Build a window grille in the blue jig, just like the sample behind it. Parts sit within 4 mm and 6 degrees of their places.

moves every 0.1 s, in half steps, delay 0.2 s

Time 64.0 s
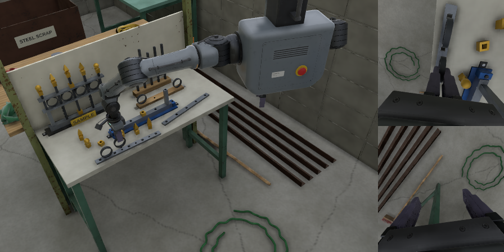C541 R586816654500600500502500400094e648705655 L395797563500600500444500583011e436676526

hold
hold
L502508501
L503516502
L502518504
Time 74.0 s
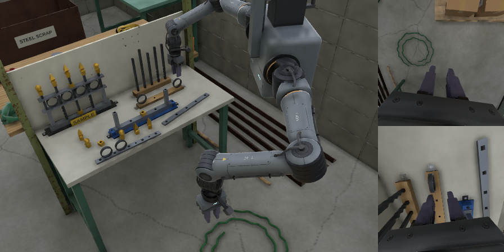C541 R465786689500600500562500422030e528679693 L504775431500600500411500455026e567677408

hold
hold
hold
R500520500
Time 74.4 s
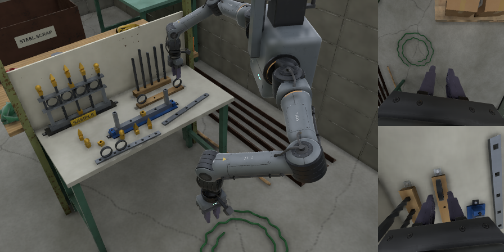C541 R464792694500600500560500420030e526682691 L504775431500600500411500455026e567677408

R497540501
R497542501
R500532500
R502518501
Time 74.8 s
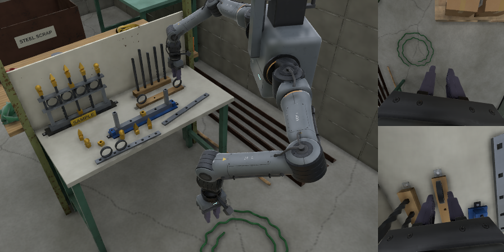C541 R464797694500600500560500420030e524684690 L505775431500600500411500455026e567677408

hold
hold
R500498500500500500470
hold
